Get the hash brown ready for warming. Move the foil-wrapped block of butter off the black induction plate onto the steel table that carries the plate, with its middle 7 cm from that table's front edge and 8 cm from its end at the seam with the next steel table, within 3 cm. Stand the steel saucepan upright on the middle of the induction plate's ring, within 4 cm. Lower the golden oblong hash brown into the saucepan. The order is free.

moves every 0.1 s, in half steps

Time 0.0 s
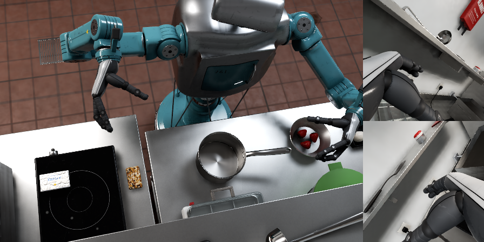C568 R482722345570518431428523434096t515488623i521606624m504606625e436770418 L617750344402516491493514599096t515512623i521394624m504394625e675809409

hold
R500496500 L500496500
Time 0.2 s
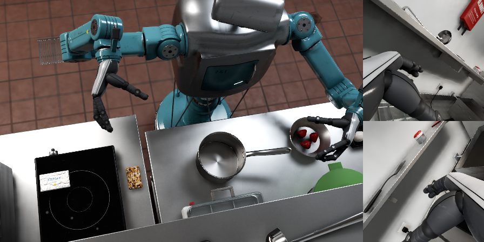C568 R482722345570518431428523434096t515488623i521606624m504606625e436770418 L617750344402516491493514599096t515512623i521394624m504394625e675809409

R500486502e499486504 L500486502e501484504
R498474502e498472509 L498472502e499470506
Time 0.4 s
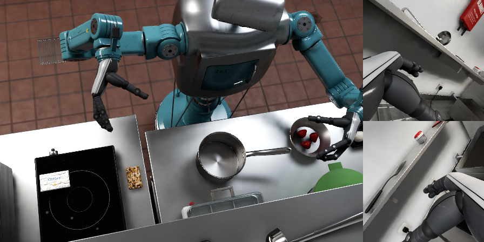C568 R482720345570518431428523434096t515488623i521606624m504606625e436769419 L617748344402516491493514599096t515512623i521394624m504394625e675808409

R499460504e498458513 L499460504e500458508
R499452504e500446518 L498454502e499452506
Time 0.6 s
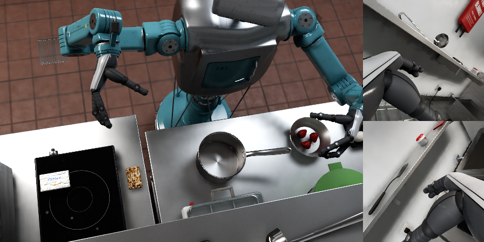C568 R482715346570518431428523434096t515488623i521606624m504606625e436764420 L616743344402516491493514599096t515512623i521394624m504394625e675803410

R500448500e498440523 L502446500e498446502
R500454500e499450516 L502454500e497452505
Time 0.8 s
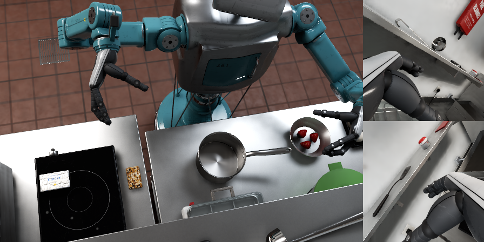C568 R482710346570518431428523434096t515488623i521606624m504606625e436758422 L617738344402516491493514599096t515512623i521394624m504394625e674798410

R500460500e498456511 L500460500e495458507
R500458500e498452513 L500458498e495456507
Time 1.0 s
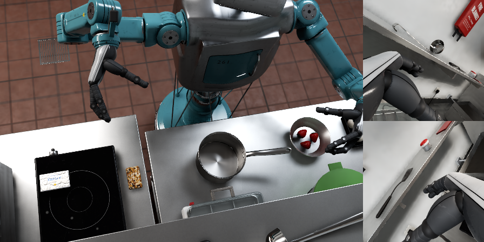C568 R482706346570518431428523434096t515488623i521606624m504606625e436753424 L617733344402516491493514599096t515512623i521394624m504394625e674793411

R500456500e499450515 L500456500e497454507
R500456500e498452513 L500458500e497456505
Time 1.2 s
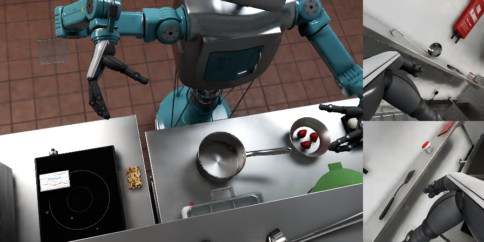C568 R482701346570518431428523434096t515488623i521606624m504606625e436747425 L617729344402516491493514599096t515512623i521394624m504394625e674788411

R502460500e498456511 L500462500e497458505
R500462498e498456511 L500462498e497458505
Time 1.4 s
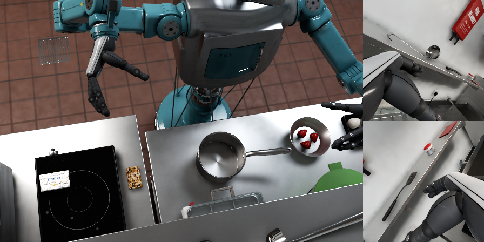C568 R482697346570519431428523434096t515488623i521606624m504606625e435742426 L617725344402516491493514599096t515512623i521394624m504394625e673783412

R500462498e498456511 L500462498e497458505
R500458500e498454511 L500458500e497456505
